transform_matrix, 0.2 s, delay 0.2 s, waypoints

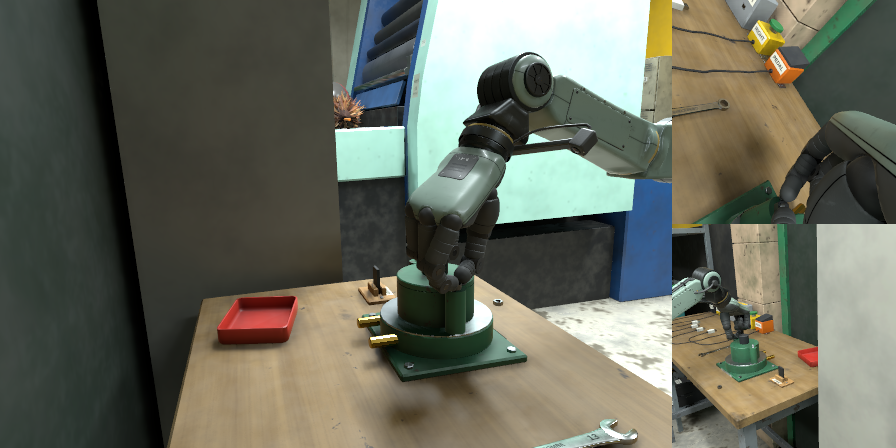R 691 154 915, 6 -9 -99, 85 53 0, 0, tips 22 42 129, 24 68 130, 8 53 79, -13 51 69. Camera 896 643 1110, -14 -97 -21, -99 15 -5
matrix: -0.530 0.846 0.055 0.691 0.841 0.533 -0.091 0.154 -0.106 -0.002 -0.994 0.915; gripper: 0.000; thumb: 0.022 0.042 0.129; index: 0.024 0.068 0.130; middle: 0.008 0.053 0.079; ring: -0.013 0.051 0.069

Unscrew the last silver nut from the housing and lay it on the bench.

matrix: -0.651 0.756 0.066 0.691 0.752 0.655 -0.079 0.155 -0.103 -0.002 -0.995 0.914; thumb: 0.022 0.041 0.129; index: 0.024 0.067 0.131
